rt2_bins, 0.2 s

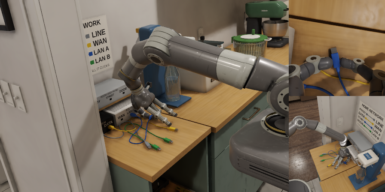R 737 -109 7, -3 -35 -93, -99 -15 8, 13, tips 0 -20 158, 30 124 158, 0 16 161, -30 124 157. Base. Camera -203 773 662, 68 -62 -38, -70 -71 -10

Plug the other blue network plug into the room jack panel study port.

0 128 128 128 128 128 128 255 128 134 124 128 122 133 128 118 122 128 124 131 128 128 128
